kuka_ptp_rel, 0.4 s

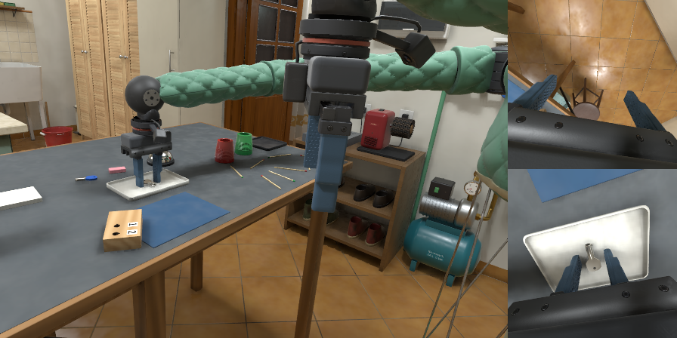R joints 85 5 -93 45 89 -84 77, 1028 42 17, 0 0 -100, 60 80 0, 37. L joints 99 73 -88 112 96 -99 39, 678 473 223, 0 0 -100, 0 100 0, 110. Torso joints 641. Camera 729 824 349, 5 -94 -34, -100 -7 7

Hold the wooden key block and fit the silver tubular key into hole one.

R: PTP_REL {A1 -0.02, A2 -0.21, A3 0.01, A4 -0.41, A5 0.04, A6 -0.12, A7 -0.22}
R: GRIP(18.5)
